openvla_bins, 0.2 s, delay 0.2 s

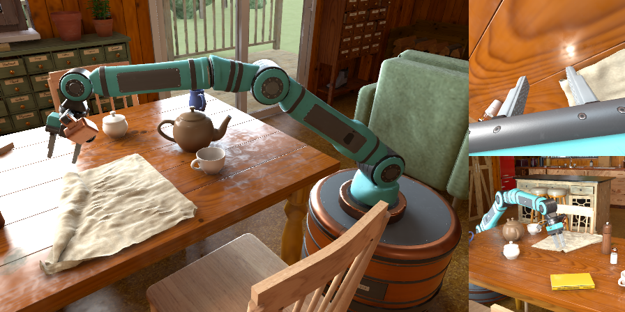R -511 0 1037, -34 89 30, 92 25 31, 57. Camera 1331, 0 -87 -49

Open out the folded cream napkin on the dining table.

127 129 128 128 104 119 152
